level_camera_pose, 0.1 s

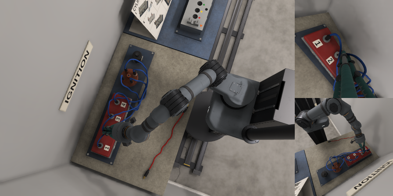R -251 1291 53, -67 74 8, -74 -67 4, 12. Base. Camera 2286, -2 98 18, 100 2 0
R437823263433574508426433504012 B500500500

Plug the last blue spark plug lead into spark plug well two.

R438824263435576509424435503000
